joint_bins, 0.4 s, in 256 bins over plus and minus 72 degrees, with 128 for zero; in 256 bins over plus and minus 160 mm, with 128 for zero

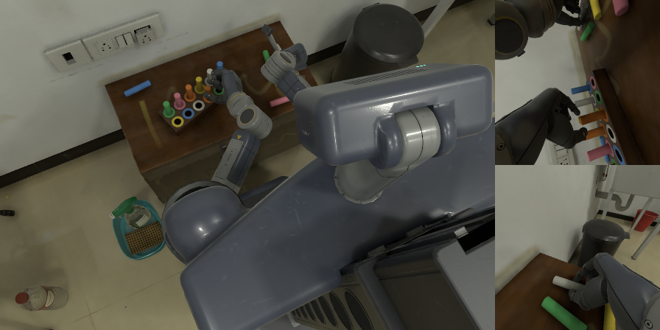R joints -5 18 -9 76 -41 -76 115, 563 -241 413, 49 2 -87, 5 -100 0, 5, tips 15 33 124, 16 61 125, 6 44 65, -10 40 58, -21 40 52. L joints 0 11 -49 93 -46 -63 -5, 508 37 494, 59 59 -55, -72 70 -2, 15, tips 15 -26 124, 15 -68 126, 7 -43 74, -10 -40 66, -21 -39 59. Torso joints 222. Base. Camera -32 219 1479, 28 -17 -95, -43 -90 4

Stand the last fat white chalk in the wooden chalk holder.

128 128 128 129 128 127 127 0 128 128 128 128 128 128 128 129 128 127 130 127 128 128 128 142 139 140 139 169 121 127 43 128 128 128 128 127 128 128 128 128 128 128 128 128 128 128 128 128 128 128
